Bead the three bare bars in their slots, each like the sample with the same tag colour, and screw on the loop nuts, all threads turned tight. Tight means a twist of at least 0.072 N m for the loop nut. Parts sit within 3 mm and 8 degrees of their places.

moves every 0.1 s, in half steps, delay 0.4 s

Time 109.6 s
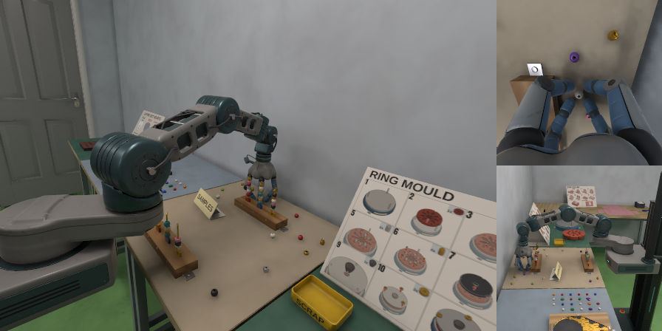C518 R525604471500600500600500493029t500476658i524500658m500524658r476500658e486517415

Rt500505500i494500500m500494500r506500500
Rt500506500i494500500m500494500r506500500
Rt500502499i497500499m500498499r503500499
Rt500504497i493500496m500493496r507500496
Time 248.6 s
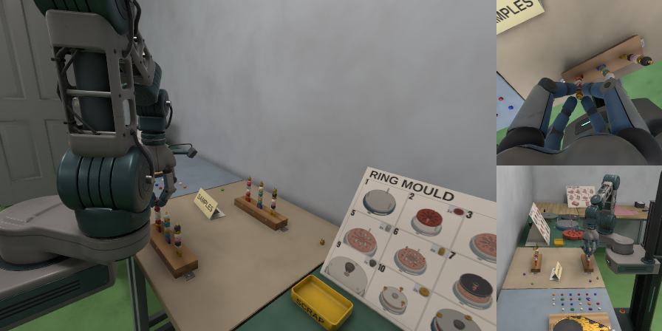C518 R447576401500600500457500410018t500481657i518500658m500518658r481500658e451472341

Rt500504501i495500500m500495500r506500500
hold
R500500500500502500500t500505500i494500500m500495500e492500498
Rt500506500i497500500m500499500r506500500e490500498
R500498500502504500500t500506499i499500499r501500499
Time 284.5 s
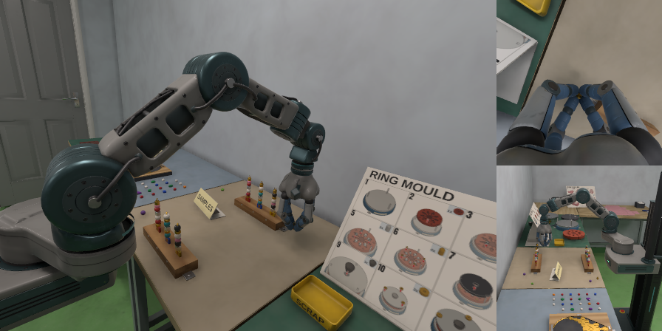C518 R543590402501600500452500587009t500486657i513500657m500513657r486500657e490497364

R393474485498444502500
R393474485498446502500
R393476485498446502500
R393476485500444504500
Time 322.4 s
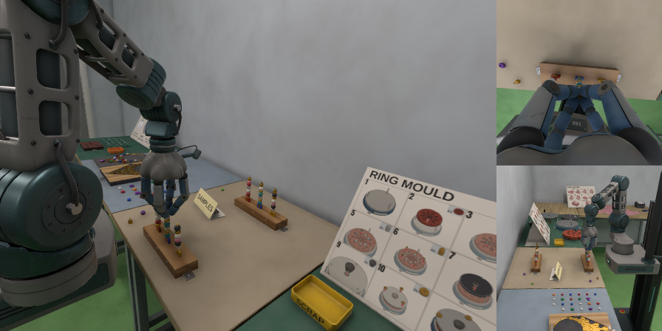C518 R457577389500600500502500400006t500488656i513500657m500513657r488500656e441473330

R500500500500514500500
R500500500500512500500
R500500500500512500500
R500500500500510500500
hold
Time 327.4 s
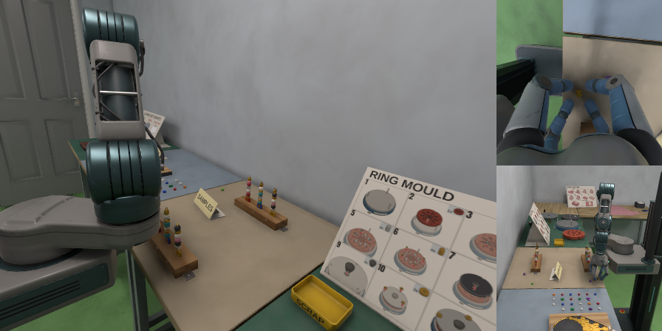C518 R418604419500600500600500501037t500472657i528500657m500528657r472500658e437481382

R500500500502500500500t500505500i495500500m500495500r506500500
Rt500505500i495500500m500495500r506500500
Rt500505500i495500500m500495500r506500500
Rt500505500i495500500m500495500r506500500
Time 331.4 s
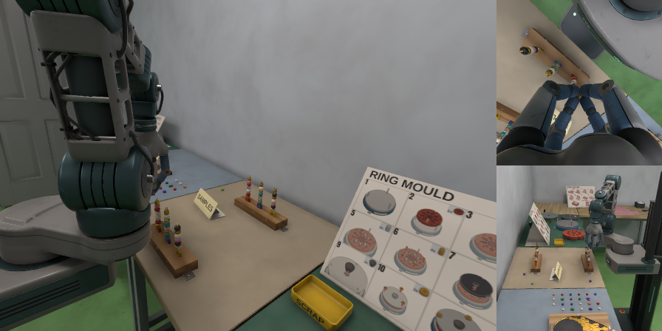C518 R444567397499600501433499575008t500487657i514500657m500514657r487500657e452473332

R542506464500416498500e475498479
R542508464500416498500e475498483
R544510464500420498500e475498487
R542512464500428498500e478498493
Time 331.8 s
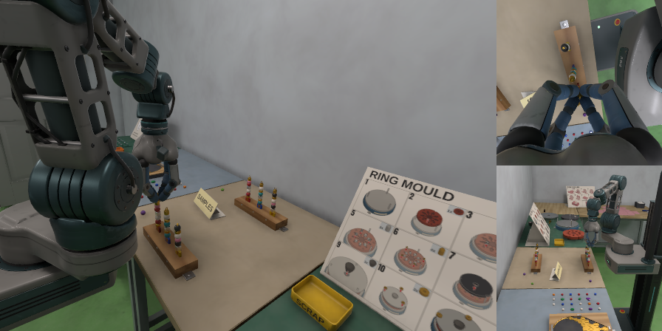C518 R455568388499600500401499514008t500487657i514500657m500514657r487500657e446473323

R538516468500444498500
R531518473500460500500
R521516485500478500500
R508512494500490498500
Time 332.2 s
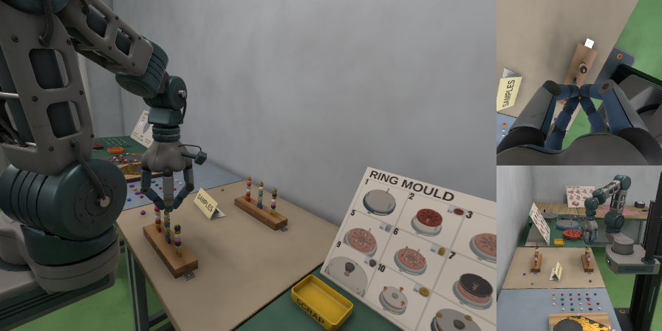C518 R463569382499600500407500463008t500487657i514500657m500514657r487500657e441472321

hold
R500502500
hold
hold
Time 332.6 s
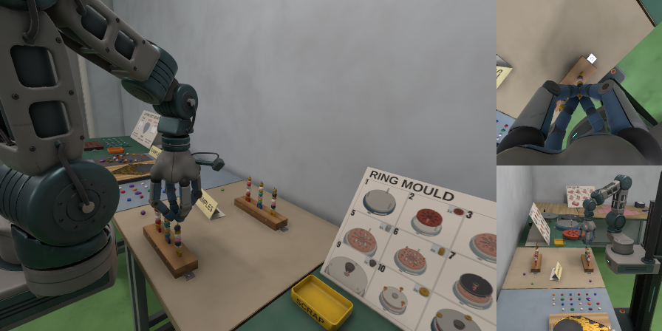C518 R468573377499600500419500441008t500487657i514500657m500514657r487500657e440472321

hold
R498498500500476500500
R498498500500454500500
R500504500500464500500
R500510500
R500514500
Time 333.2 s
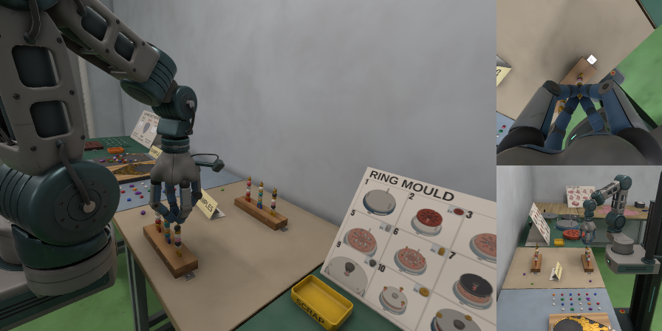C518 R468573377500600500420500440008t500487657i514500657m500514657r487500657e440472321

R500512500
R500508500
hold
hold
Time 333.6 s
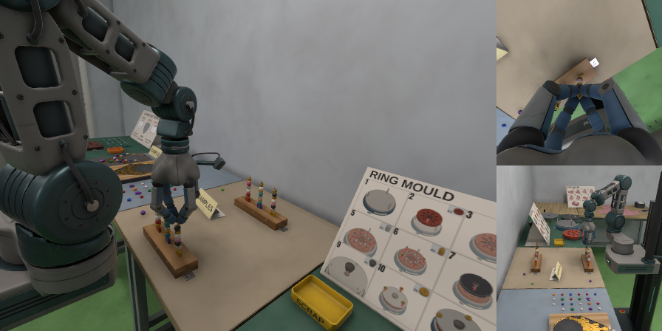C518 R468575377500600500435500424008t500487657i514500657m500514657r487500657e440472322

R500500500500520500500t500507497i489499495m500490495r511499494
R500500500500544500500t500508496i487499494m500488494r513499493
R500500500500576500500i487499493r513499493e492500504
R500500500500602500500i487499493r513499493
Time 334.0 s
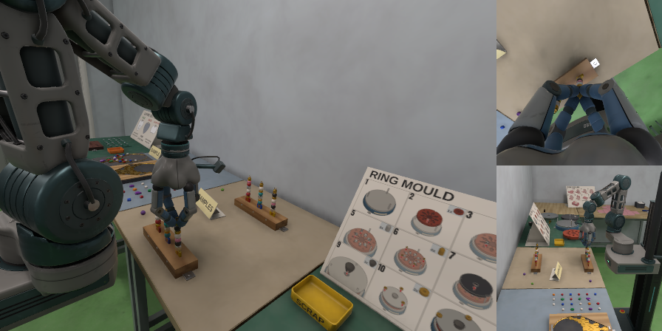C518 R468576377500600500435500424008t500487657i515500657m500514657r487500657e441472322

R498500500500616500500i487499493m500487493r513499493
R498502500500618502500
R498500500500618502500
R498500500500618500500
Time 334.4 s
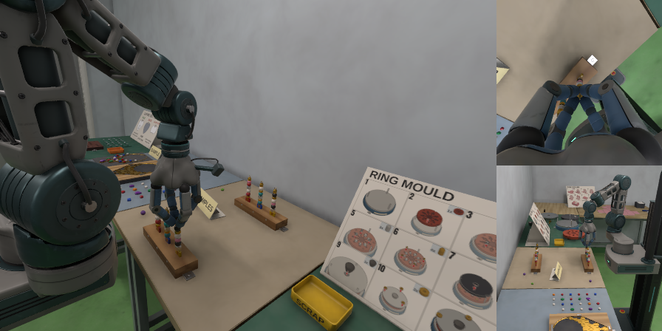C518 R468576377500600500410500457008t500488657i514500657m500514657r488500657e440472323

R498500502500618500500
R498500502500618502500e490500506
R498500502500618502500
R498500502500618500500
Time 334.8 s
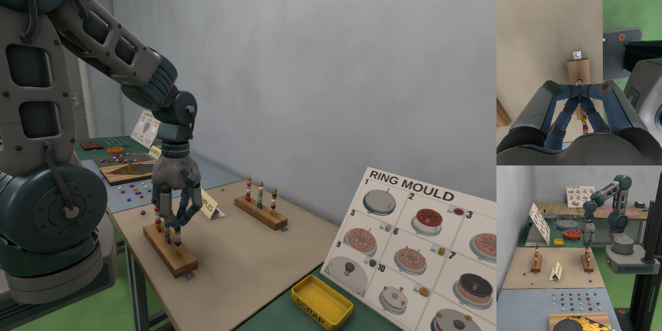C518 R468576377500600500409500541007t500487657i514500657m500514656r488500657e439472323

R498500502500618500500
R498500502502618500500
R498500502502618500500
R500500502502618502500e488504505
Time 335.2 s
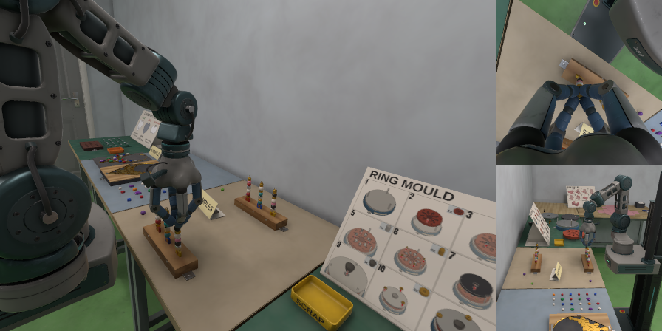C518 R468576377500600500473500596007t500487657i514500657m500514656r487500657e438472324

R500500504500618502500
R498500504500618500500i488499494m500489494r514499493
R500500502500618500500
R500500502502618500500e504498496
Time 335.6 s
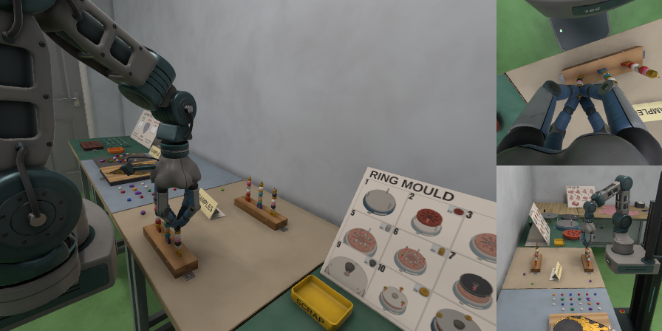C518 R468576376500600500547500588007t500487657i514500657m500514656r487500657e437472324

R500500502502618500500
R502500502500618500500i488499494m500488494r514499493
R500500502500618500500i488499494r514499493
R500500502500618500500i487499494r514499493
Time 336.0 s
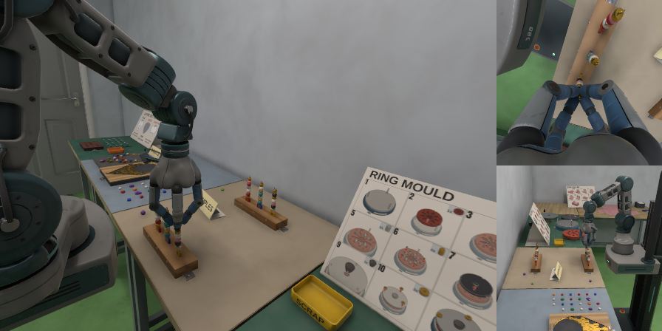C518 R468576376500600500598500520008t500487657i514500657m500514657r487500657e435473325

R500500502502618500500i487499493r514499492e504498496
R500500500500618500500i487499493r514499492
R502500500500618500500i487499493r514499493
R500500500500612500500i487499493r514499492
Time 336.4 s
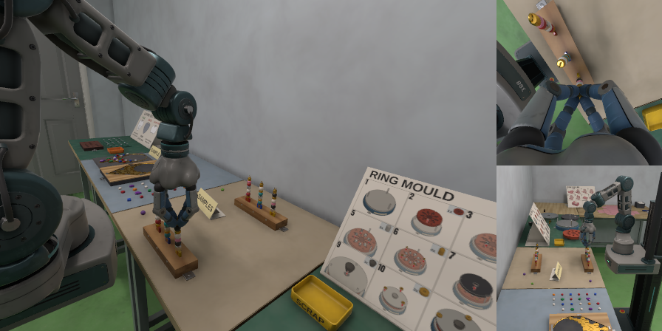C518 R468576377500600500578500438008t500488657i514500657m500514657r487500657e435473325

R500500500500570500500i487499493r514499493
Ri487499493r514499492
Ri487499493r514499493
R500500500500500500500i487499493r514499492
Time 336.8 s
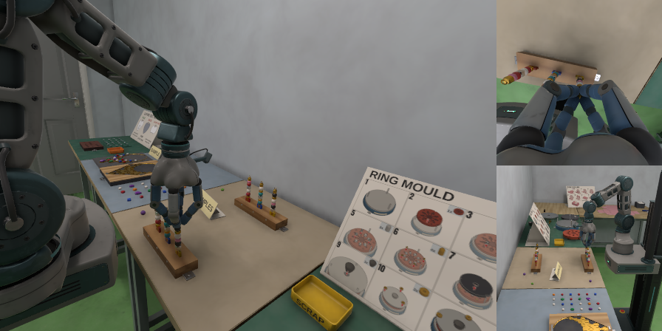C518 R468576377500600500503500400008t500488657i514500657m500514657r488500657e435473325

Ri487499493r514499492
Ri487499493r514499492
Rt500506497i490499495m500491495r510499495
Rt500502499i497500498m500497498r503500498
R500500500500498500500t500499500i501500500m500501500r499500500
R500502500500494500500t500497500i503500500m500503500r497500500
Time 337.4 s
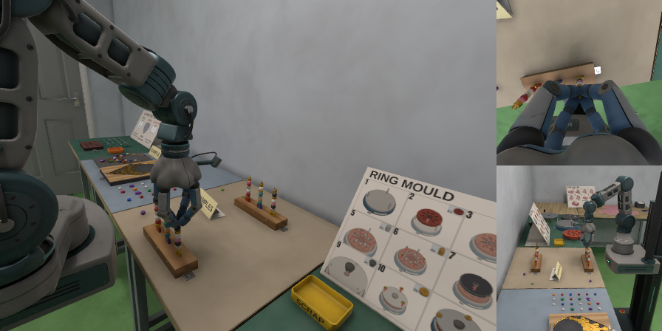C518 R468576377500600500472500404008t500488657i514500657m500514657r488500657e435473325

R500504500500482500500t500496500i504500500m500504500r496500500
R500504500500444500500i503500500m500503500r497500500
R500502500500404500500i501500500m500501500r497500500
R500500500500384500500t500498500r498500500
R500500500500380500500i501500500
R500500500500380500500r499500500
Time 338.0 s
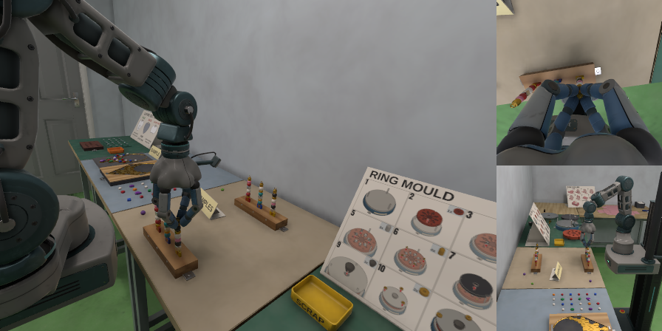C518 R468576377500600500478500402013t500485657i517500657m500517657r485500658e435473325

R500500500500380500500
R500500500500380500500m500500501
R500500500500380500500e500500498
R500500500500380500500
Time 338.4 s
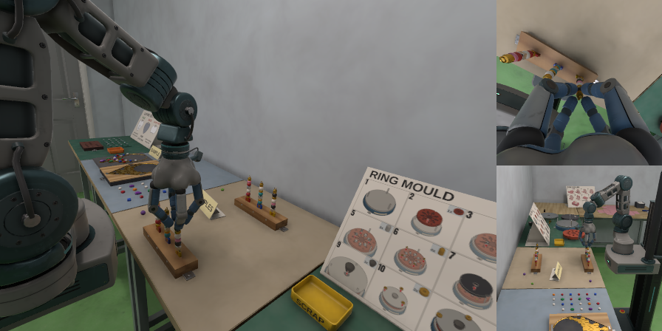C518 R468577377500600500553500415017t500482657i518500657m500518657r482500658e437472324

R498500500500380500500
R500500500500380500500
R500500500500382500500
R500500500500382500500
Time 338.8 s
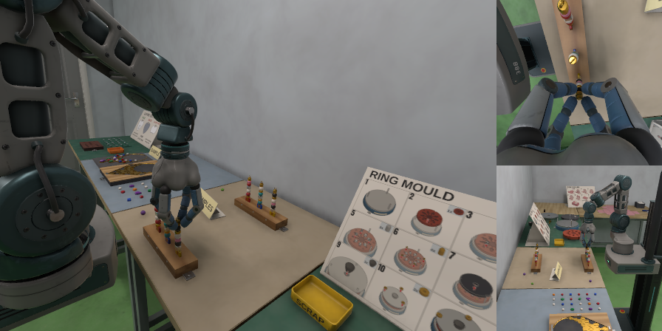C518 R468577377500600500599500488018t500482657i519500657m500518657r481500658e438472324

R500500500500380500500
R500500500500380498500e496500502
R500500500500380498500
R498500500500380500500
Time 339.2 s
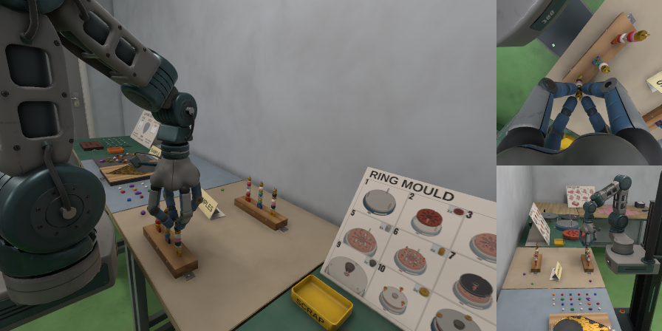C518 R468577377500600500572500569018t500482657i519500657m500518658r481500658e439472323

R502500502500380500500e498500502
R502500500500380500500
R498498498500380498500
R500500502500380498500
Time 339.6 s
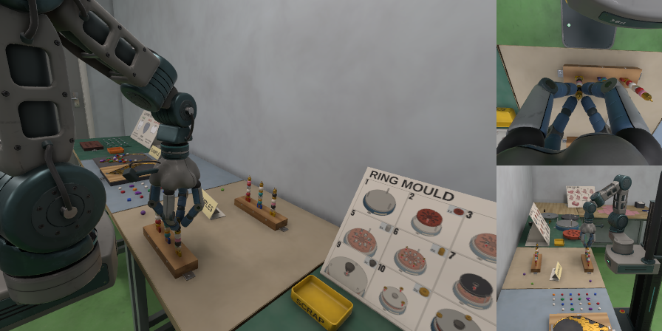C518 R468577376500600500493500600018t500482657i519500657m500518658r481500658e439472323

R500500502500380500500e496500502
R500500498500380500500
R498500498500380500500
R502500502500380500500
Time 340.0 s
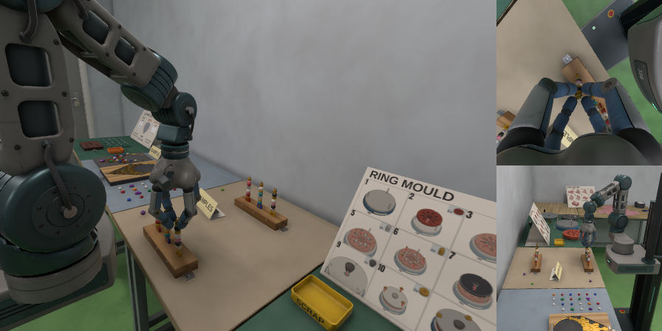C518 R468576377500600500418500557018t500482657i519500657m500518658r481500658e440472323

R502500502500388498500
R498500498500430498500
R500500498500474500500
R500500500
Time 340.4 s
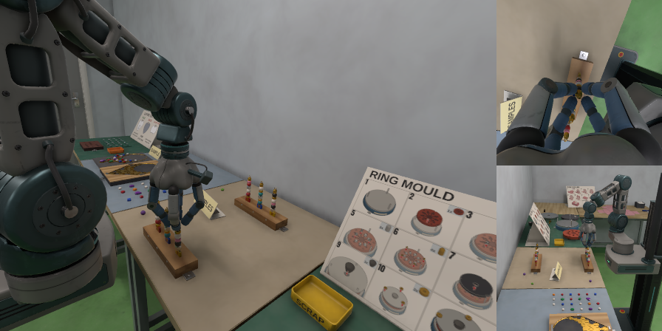C518 R468577377499600500404499472018t500482657i519500657m500518658r481500658e440472323

hold
Rt500504501i495500500m500494500r505500500
R500500500500502500500
Rt500505500i495500500m500494500r505500500
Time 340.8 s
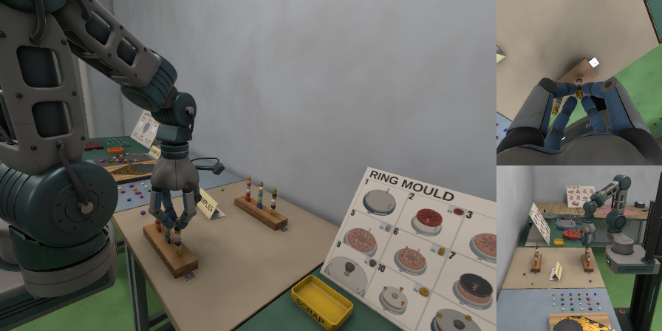C518 R468577377500600500432500427018t500482657i519500657m500518658r481500658e441472323

R500500500500502500500t500506500i495500500r505500500
Rt500501499i500500499m500499499r506500500
R500500500500504500500t500503498i496500498m500494497r504500498
R500500500500514500500t500506496i490500495m500488494r509500495
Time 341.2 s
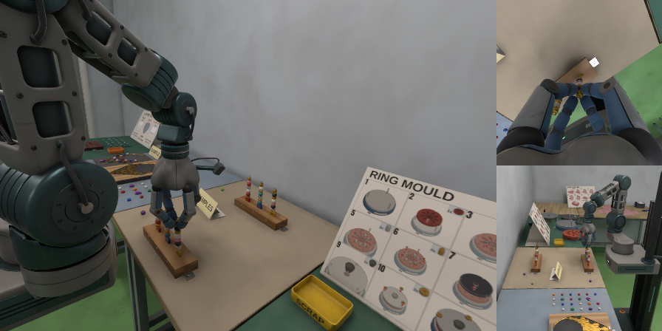C518 R468577377500600500431500427012t500484658i516500658m500515658r484500658e441472323

R500500500500554500500t500508496i488500494m500487494r509500494
R500500500500594500500m500488494
R500500500500616500500r510500494
R500500500500620500500t500508496i488500494m500487493r511500494e492500504
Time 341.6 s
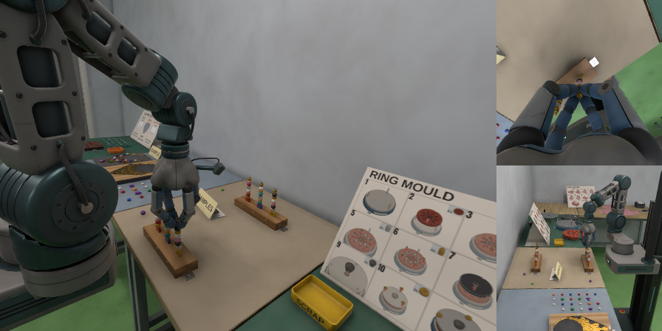C518 R468576377500600500430500428010t500485658i516500658m500514658r487500659e441472323

R500500500500620500500t500509495i487500493m500486492r513500493
R500498500500620500500i486500493m500485492
R500500500500620500500
R498498500500622500500
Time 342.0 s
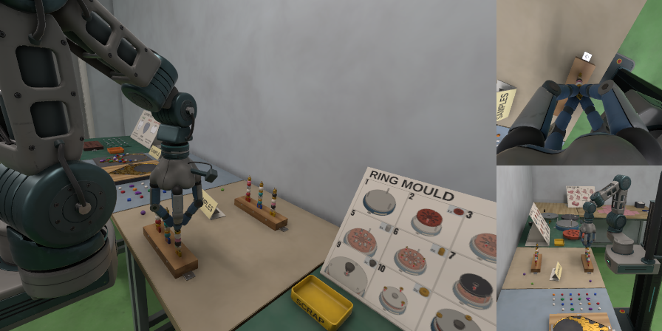C518 R468577377500600500400500490008t500486657i514500657m500513658r487500657e440472323

R498498500500620500500i487500493e490502504
R500500500500620502500
R498498500500620502500
R498498500500620502500
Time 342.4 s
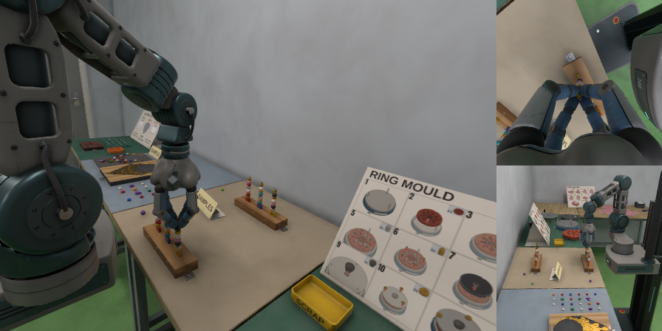C518 R468577377500600500422500563007t500486657i514500657m500513658r488500657e439472323

R498498500500620500500
R498498500500620500500e488502503
R498498500500620500500
R498498500500620500500
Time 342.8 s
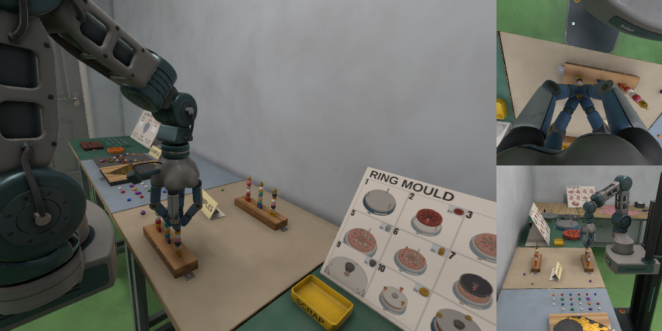C518 R468577377500600500500500600007t500486657i514500657m500513658r487500657e438473324

R498500502502620500500
R498498502502620500500e504498496
R498498502500620500500r514500492
R500498502500620502500
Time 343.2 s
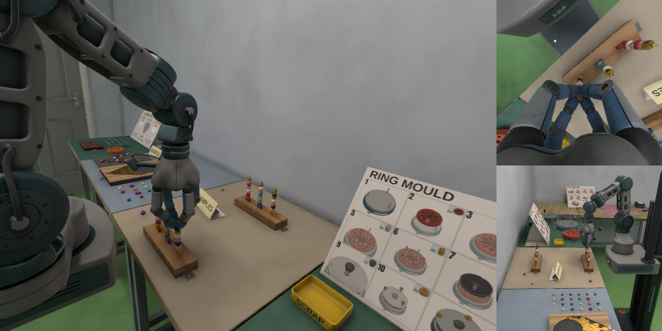C518 R468577377500600500578500563007t500487657i514500657m500513658r487500657e436473325

R498498502500620500500
R500498502500620500500
R500498502500620500500e504498496
R500498502502622498500
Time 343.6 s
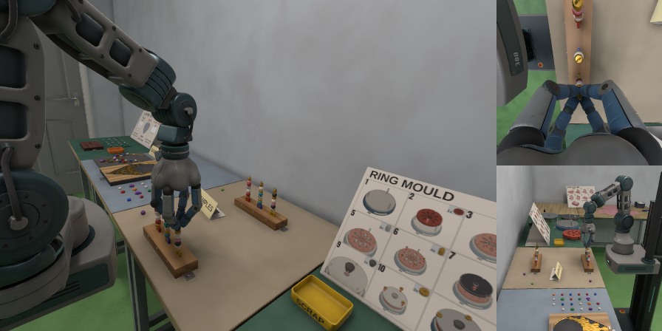C518 R468577376500600499595500469007t500487657i514500657m500513658r487500657e436473325

R500498502500620500500
R500498502500612500500
R500498502500572500500
R500498500
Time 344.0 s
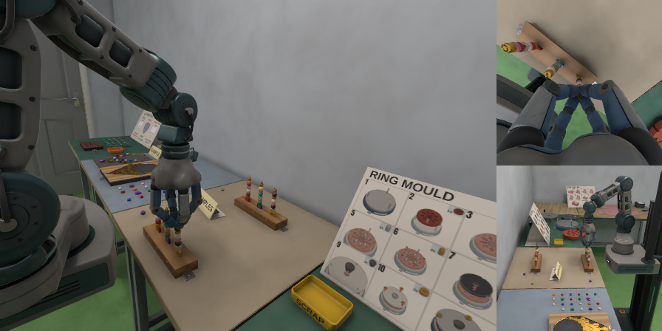C518 R468577376500600500546500411007t500487657i514500657m500513658r488500657e436473325

hold
hold
R500498500500500500500
Rt500507497i489500494m500486492r512500493
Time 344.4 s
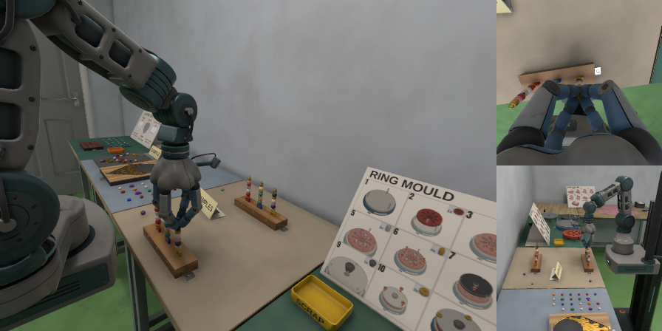C518 R468577377500600500473500404007t500487657i514500657m500513658r488500657e435473325

Rt500503499i494500498m500493497r506500497
R500498500500498500500t500501500i499500500m500500501r501500500
R500498502500496500500t500498500i502500500m500502500r498500500
R500500502500492500500t500496499i504500499m500504499r496500499
R500502500500466500500m500503499r497500499
R500502500500422500500t500498500
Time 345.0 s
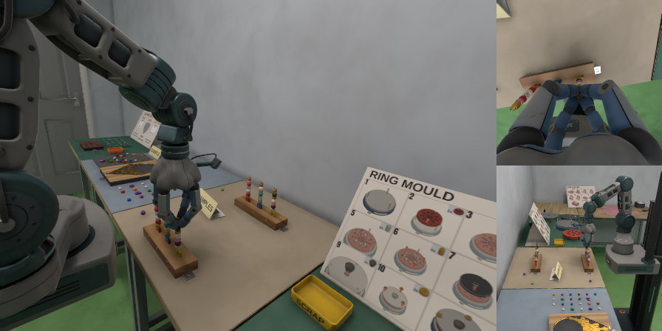C518 R468577377500600500472500404009t500486658i515500658m500514659r487500658e435473325

R500500500500390500500i501500500m500503500r498500500
R500500500500380500500r498500501
R500500500500380500500t500499500m500501499
R500500500500380500500
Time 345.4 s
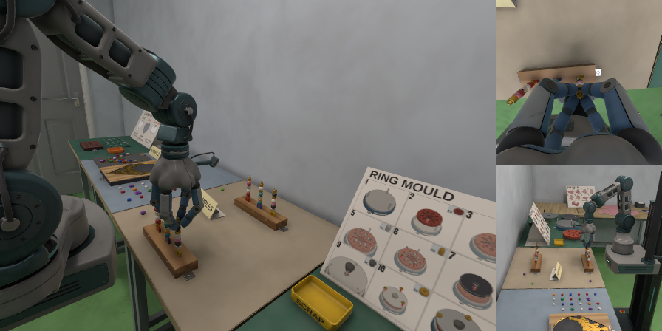C518 R468577377500600500490500400016t500482657i518500657m500517658r484500657e435473325

R500500500500380500500r499500500e500500498
R500500500500380500500
R498500500500380500500
R502500500500380500500
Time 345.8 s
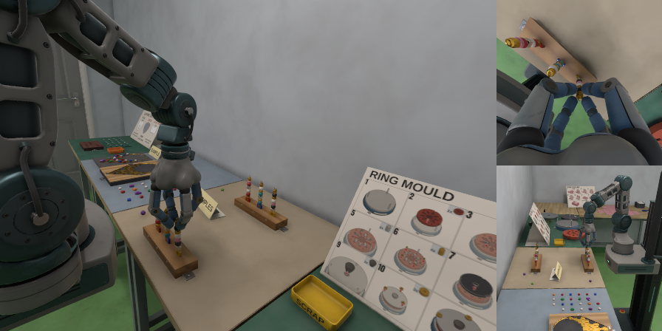C518 R468577377500600500570500429018t500482657i519500657m500519658r482500658e438472324

R502500500500380500500
R500500500500380500500
R500500500500380498500
R500500500500380498500
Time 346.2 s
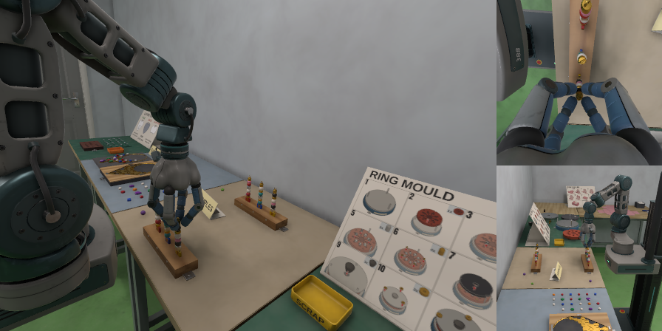C518 R468577377500600500600500510018t500481657i519500657m500519657r481500657e438472324

R500498500500382500500e498500504
R500500500498380500500
R498500500498380498500
R500500502500380498500e498500500
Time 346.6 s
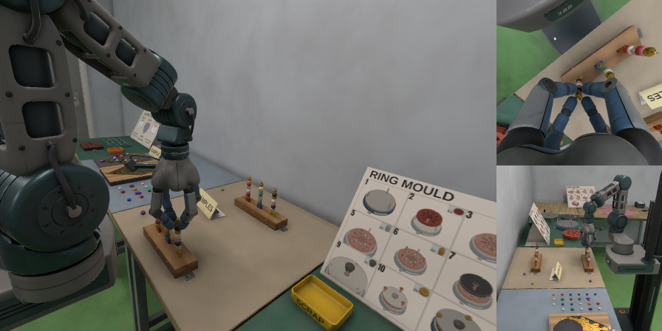C518 R468577377500600501555499583018t500481657i519500657m500519657r481500657e440472323

R500500500500380500500
R498500498500380500500
R502500502500380500500e498500500
R502500502500380498500
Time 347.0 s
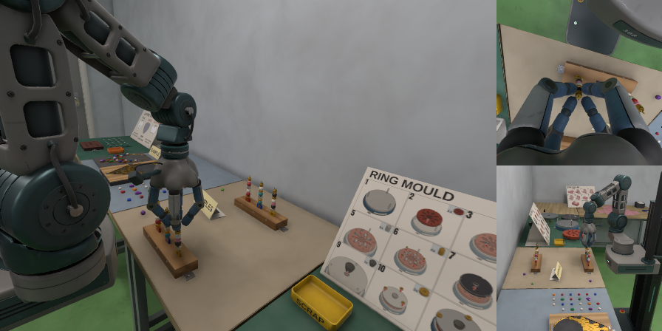C518 R468577377500600500471500596018t500481657i519500657m500519657r481500657e440472323

R498500498500380498500
R500500500500380500500
R500500500500380500500
R498500500500380498500
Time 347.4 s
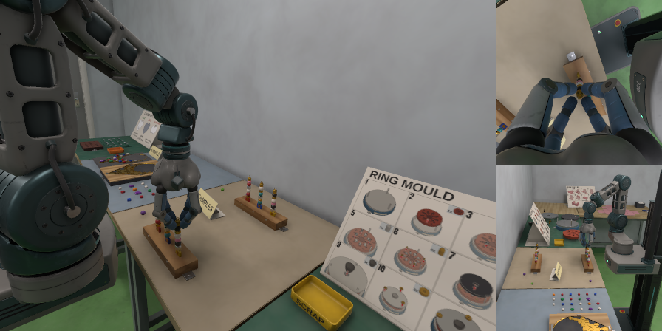C518 R468577377500600500404500527018t500481657i519500657m500519657r481500657e440472323

R500500500500408498500
R502500500500454500500
hold
hold
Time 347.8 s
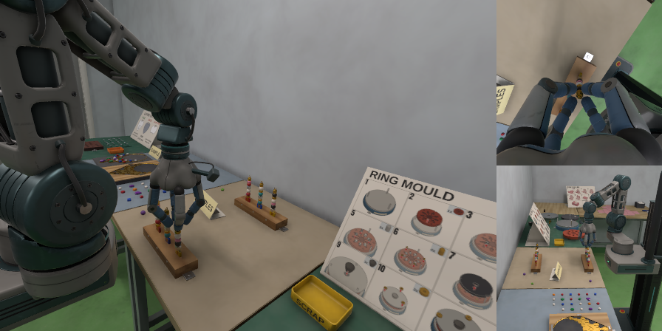C518 R468577377500600500412500452018t500481657i519500657m500519657r481500657e440472323

hold
Rt500504500i496500500m500496500r505500500e494498504
R500500500500502500500
Rt500504500i496500500m500496500r505500500
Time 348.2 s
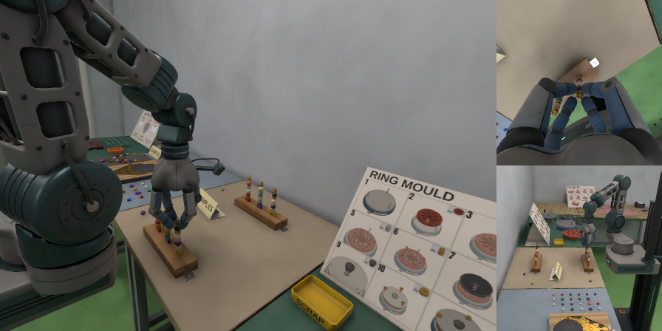C518 R468577377500600500432500427018t500481657i519500657m500519657r481500657e441472322

R500500502500502500500t500504500i496500500m500496500r505500500
R500500500500504500500t500505500i501500500m500496500r505500500
R500500500500512500500t500501500i499500499m500499499r502500499
R500500500500552500500t500503497i493500496m500494496r506500496
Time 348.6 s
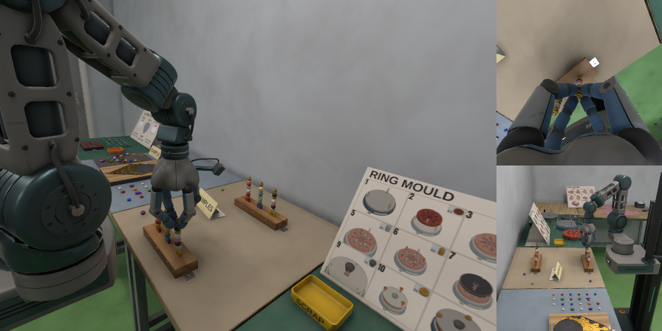C518 R468577377500600500431500428012t500484657i516500657m500516657r485500658e440472323

R500500500500596500500t500505496i488500494m500490494r510500494e492500504
R500500500500616500500
R500498500500620500500t500506497i489500495m500489495r511500494
R500500500500620502500t500508496i488500494m500489494r512500493
